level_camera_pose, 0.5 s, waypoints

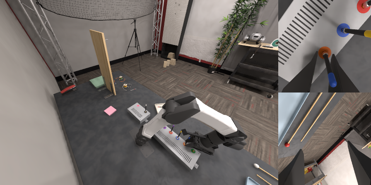R 600 479 -34, 59 67 45, -15 -46 87, 75. L 280 591 244, -25 96 12, 35 -2 94, 24. Camera 656, 0 64 77, 100 0 0
R650620242559567545485454587075 L570648311475596512535498594024

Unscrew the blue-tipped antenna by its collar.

L569648311493596529597499526024
